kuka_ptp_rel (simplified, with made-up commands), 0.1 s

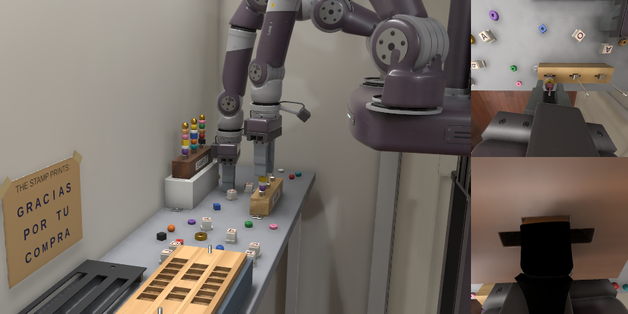R joints -4 66 -2 107 -1 10 1, 442 -166 13, 0 0 -100, 7 -100 0, 16. L joints -37 27 36 99 1 17 22, 333 -22 105, -1 -1 -100, -25 -97 1, 26. Torso joints 773. Base. Camera 183 1201 424, 17 -96 -23, -98 -18 2

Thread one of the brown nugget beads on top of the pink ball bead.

R: GRIP(11.5)
L: PTP_REL {A1 0.11, A2 -1.52, A3 -0.61, A4 0.84, A5 -0.09, A6 1.30, A7 -0.02}
